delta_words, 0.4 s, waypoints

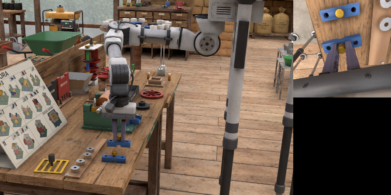R -83 534 1227, 0 100 -1, -100 0 7, 15. Base. Camera 1399, 1 30 95, 100 -2 0

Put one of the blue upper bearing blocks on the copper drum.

R left 10 up 89 away 67 cw 1 close 15 B499500500
